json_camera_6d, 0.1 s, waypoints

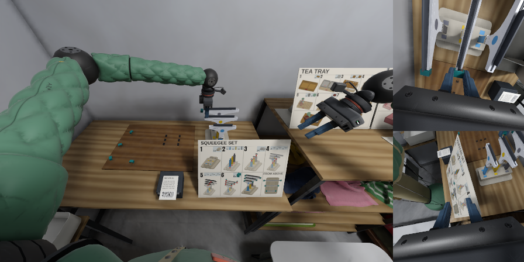R 394 -2 472, -61 57 55, 2 -68 73, 36. L 60 -101 774, 0 74 68, -1 68 -74, 22. Base. Camera 697, 0 -73 -68
{"right": {"position": [0.394, -0.002, 0.472], "rotation": [-0.789, -0.461, -0.406, 0.020, -0.680, 0.733], "gripper": 0.036}, "left": {"position": [0.060, -0.101, 0.774], "rotation": [1.000, 0.006, -0.012, -0.013, 0.678, -0.735], "gripper": 0.022}, "base": [0.000, 0.000, 0.000]}

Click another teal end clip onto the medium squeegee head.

{"right": {"position": [0.394, -0.002, 0.472], "rotation": [-0.791, -0.457, -0.406, 0.013, -0.677, 0.735], "gripper": 0.036}, "left": {"position": [0.060, -0.099, 0.775], "rotation": [1.000, 0.005, -0.013, -0.013, 0.679, -0.734], "gripper": 0.000}, "base": [0.000, 0.000, -0.001]}
